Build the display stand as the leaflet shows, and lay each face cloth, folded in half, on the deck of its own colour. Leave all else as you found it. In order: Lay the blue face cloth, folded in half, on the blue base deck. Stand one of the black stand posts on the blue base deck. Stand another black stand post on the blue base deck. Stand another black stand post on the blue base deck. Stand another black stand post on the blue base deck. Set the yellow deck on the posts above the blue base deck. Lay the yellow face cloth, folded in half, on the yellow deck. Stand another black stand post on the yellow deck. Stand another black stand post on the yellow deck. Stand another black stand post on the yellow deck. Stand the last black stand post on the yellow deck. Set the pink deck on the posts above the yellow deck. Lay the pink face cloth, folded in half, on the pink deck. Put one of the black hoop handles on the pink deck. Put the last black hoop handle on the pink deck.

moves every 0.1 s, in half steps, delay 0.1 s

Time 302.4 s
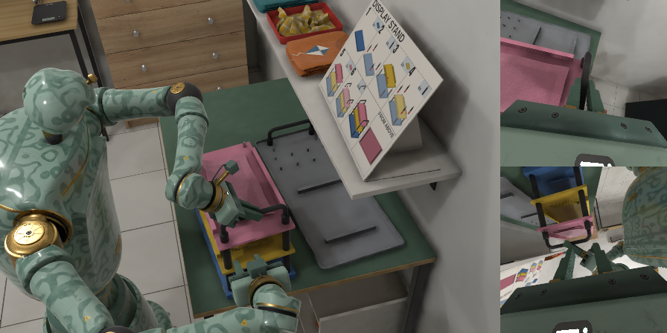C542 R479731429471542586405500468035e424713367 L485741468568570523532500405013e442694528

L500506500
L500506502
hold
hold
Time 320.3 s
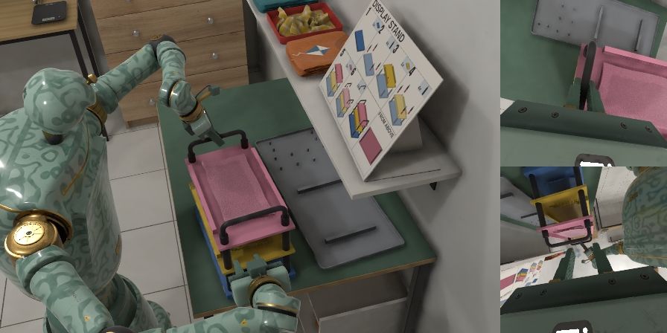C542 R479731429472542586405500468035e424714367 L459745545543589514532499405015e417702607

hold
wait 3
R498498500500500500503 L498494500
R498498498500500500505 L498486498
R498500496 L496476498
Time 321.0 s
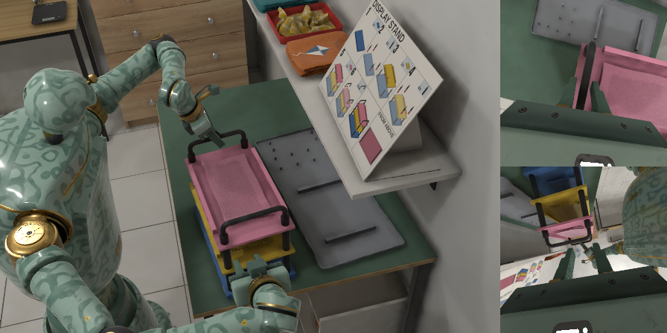C542 R479731429471542586405500468038e424714367 L459745545543589514531499405027e417702607

R496500496500500500504 L494468499
R496500496 L492464499
R496498496500500500504 L492464499500500500503
R493498495 L492464505
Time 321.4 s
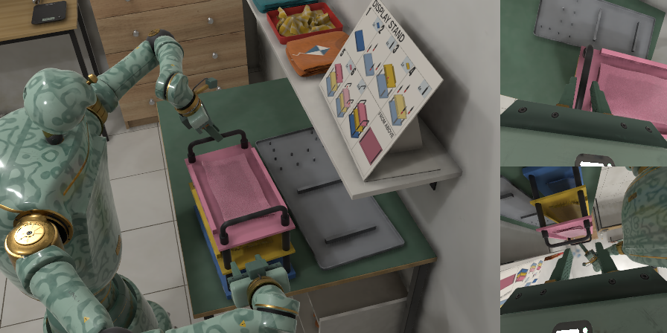C542 R479731428471542586405500468044e423714367 L457738544543589514532499405027e417697607

R493498495500500500508 L491464513500502500510e485488508
R493498495 L487466530500508500500e470504521
R491500493500500500508 L487468546500514500510
R491500493 L486470556500518500500
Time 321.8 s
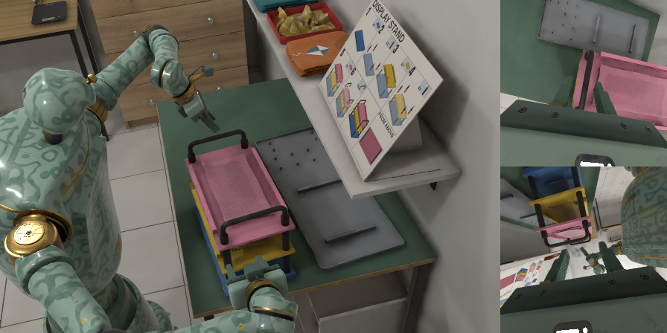C542 R477731427472542586405500468056e422713366 L456730548544589512529499404040e412695609

R491498491500500500508 L485472560502518500511
R491498491 L485472562502516500500
R491498491500500500508 L485474564502516500509
R491500491 L483480564502518498500
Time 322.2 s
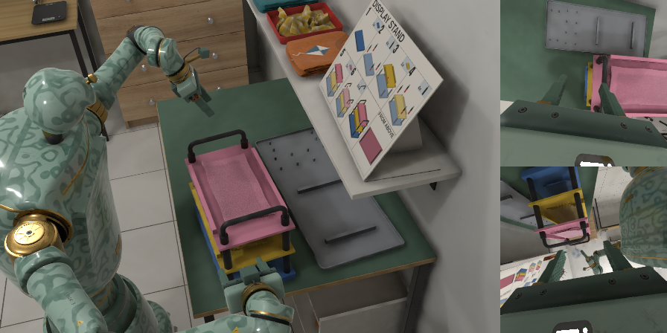C542 R476731425472542586405500469072e420714364 L453724560545589506515499401061e398699618

R491500491500500500507 L481488563500520498509
R491498491 L481496565500522498500
R493498493500500500506 L481504565500524496509
R493500493 L481508565500524496500
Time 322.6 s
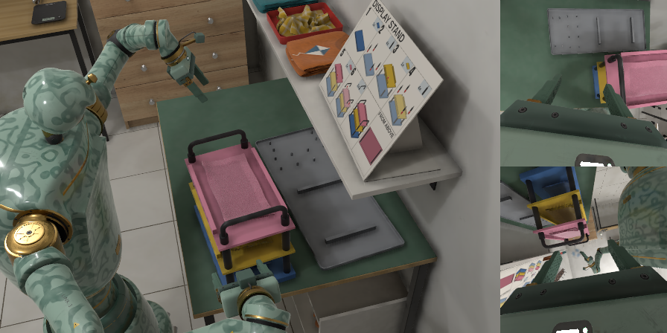C542 R474731423472542586405500469087e418714363 L449721575547588499500499400079e380705624

R491500493500500500507 L481508565502524496509
R493498491 L479508565502524498500
R493498491500500500506 L479510563500524498507
R493500493 L481510561500524496500
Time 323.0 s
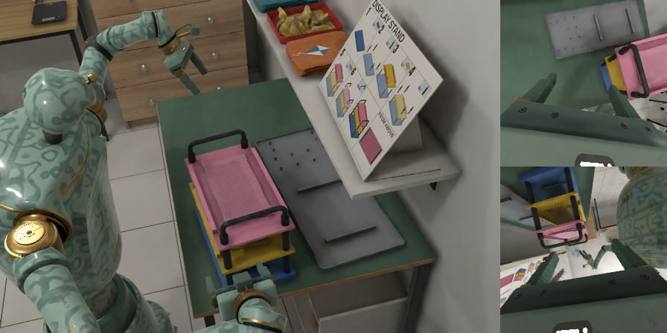C542 R472731421472542586405500469100e417713362 L445723589549587490481499402097e361709624

R493500495500498500503 L482506554500522496505e461518494
R495498494 L485506544500516498500
R496498496 L490504533502512498500
L493502523502508500500
